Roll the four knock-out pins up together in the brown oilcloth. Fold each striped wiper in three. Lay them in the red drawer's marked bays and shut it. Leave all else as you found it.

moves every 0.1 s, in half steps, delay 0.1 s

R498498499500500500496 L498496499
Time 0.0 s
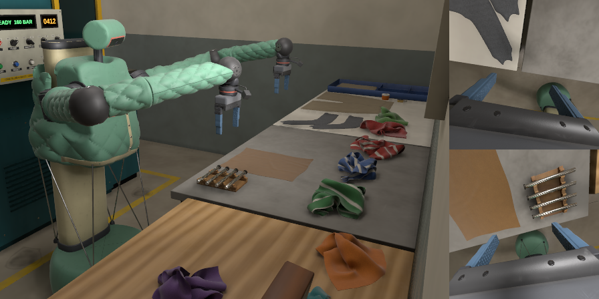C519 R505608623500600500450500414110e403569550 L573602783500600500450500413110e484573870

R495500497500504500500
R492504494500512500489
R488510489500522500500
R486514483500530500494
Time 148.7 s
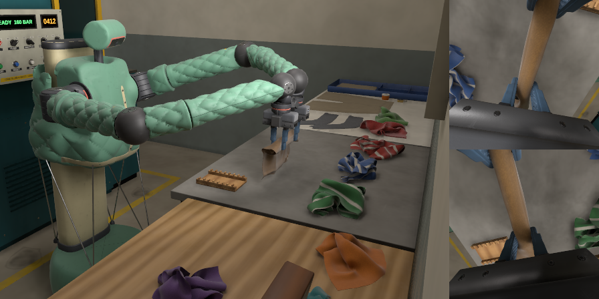C519 R550618601499600500588501453027e430587568 L564618629499600501411499546027e523551749

R519500440 L521498439e490534405
R519498440 L519498440e485536404
R521498439 L519498440e482540401
R521498439 L521498439e478544396
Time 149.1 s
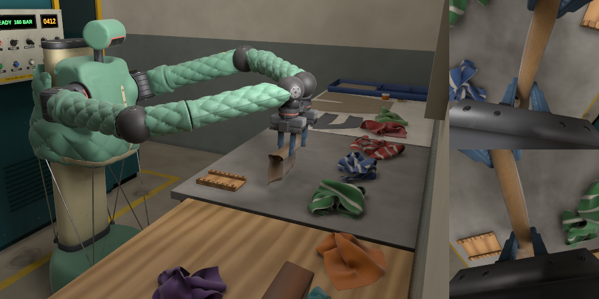C519 R555618586500600500588501453027e431586569 L570619614499600501411499546027e520556729

R521498439 L522498441e473544393
R520498444 L520500444
R516498457 L516498455
R510496470 L510496470
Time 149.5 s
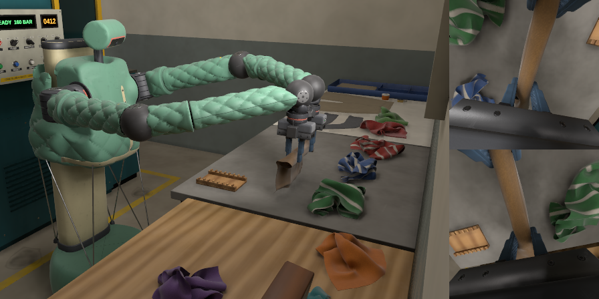C519 R559619575500600501588501453027e434585572 L574619603499600501411499546027e516559717

R503496489 L503494489
L500494500
hold
hold
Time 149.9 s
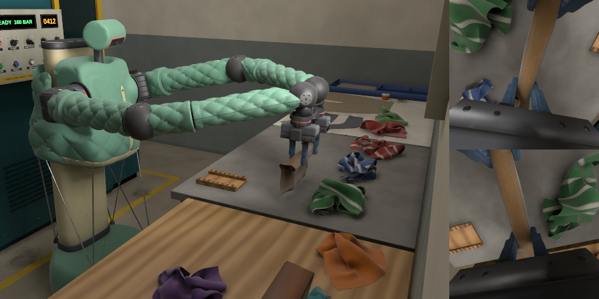C519 R561619571500600500588500453027e435584573 L576619599500600501411499546027e514562711

hold
hold
R499494504
hold
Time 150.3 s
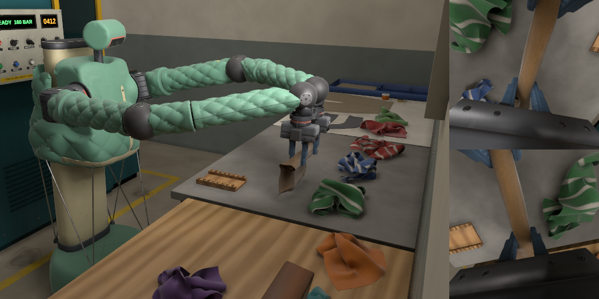C519 R561620571500600500588500453027e435584573 L576620598500600501411499546027e514562711

hold
hold
R499494504
hold
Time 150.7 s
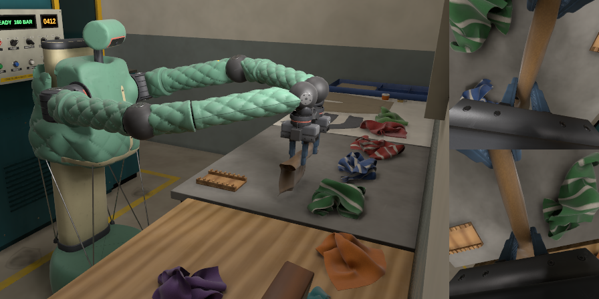C519 R561619571500600500588500453027e435584573 L576619599500600501411499546027e514562711

hold
hold
hold
hold
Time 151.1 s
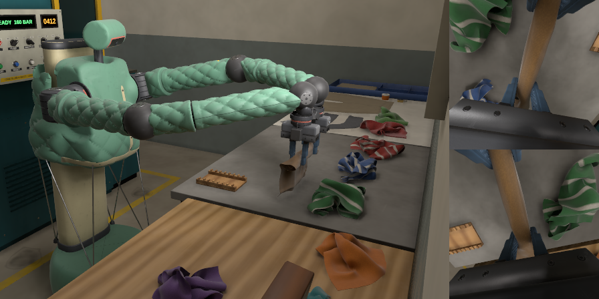C519 R561619571500600500588500453027e435584573 L576619599500600501411499546027e514562711

hold
hold
hold
R494500506 L493500504
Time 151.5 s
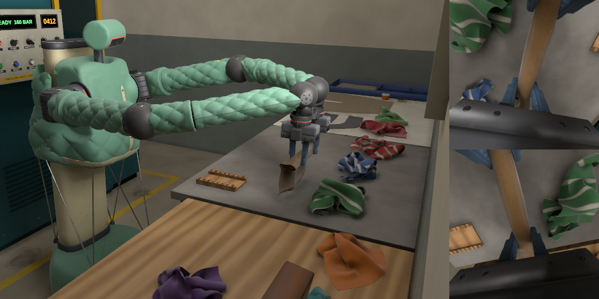C519 R561619571500600500588500453027e435584573 L576619599500600501411499546027e514562711

R490506507 L490506507
R485514511 L486514510
R483516512 L483516512
R479518513 L479516513
